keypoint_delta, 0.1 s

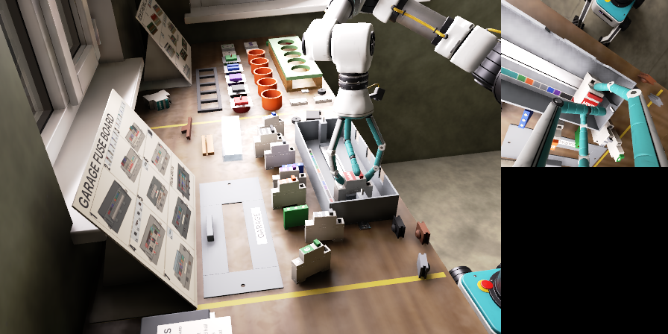R 194 599 836, 2 99 -17, 11 -17 -98, 53, tips 0 39 171, 28 13 201, -26 13 201. Base. Camera 666, -3 56 83, 100 6 0

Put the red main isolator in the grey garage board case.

R500499500501500496500501505t500500501i502502500m498502500 B500500500
